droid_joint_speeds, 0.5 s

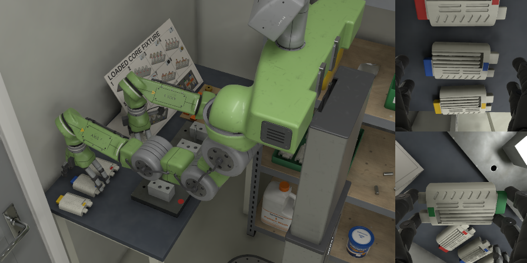R joints -21 -1 65 44 128 136 10, 519 -33 94, 0 0 -100, -75 66 0, 107, tips 18 -61 147, 18 63 147, -18 48 147, -18 -62 147. L joints -5 26 42 26 38 -114 43, 629 152 46, -1 0 -100, -100 -1 1, 126, tips 19 74 147, 18 -74 146, -18 -74 146, -18 74 147. Torso joints 780. Base. Camera -235 961 1355, 34 -63 -70, -89 -46 -2

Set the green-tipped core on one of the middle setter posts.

[-0.01, -0.45, 0.08, 0.59, -0.36, 0.48, 1.39, 0.27, 0.000, 0.000, 0.000, 0.000, 0.000, 0.000, 0.000, 0.000, 0.000, 0.000, 0.000, 0.000, 0.00, 0.01, -0.01, 0.00, 0.00, 0.00, 0.00, 0.00, 0.000, 0.000, 0.000, 0.000, 0.000, 0.000, 0.000, 0.000, 0.000, 0.000, 0.000, 0.000, 0.000, 0.000, 0.000, 0.000]
